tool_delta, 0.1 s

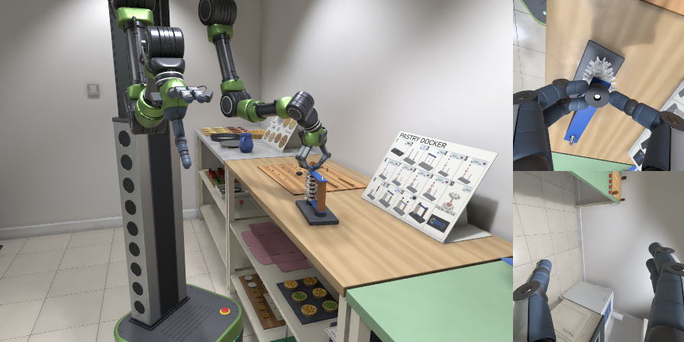R -125 108 674, 40 45 -79, 21 -89 -40, 126, tips 0 -75 146, 12 74 147, -12 74 147. L 204 331 1240, -2 100 0, 88 1 47, 22, tips 0 20 130, 12 -20 131, -12 -18 131. Base. Camera 482, 0 26 96, 100 -1 0

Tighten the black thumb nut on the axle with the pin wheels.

R500500500500500500500i500500500m500500500 L501501501498499576484t500492495i500507497m500505497 B500500500
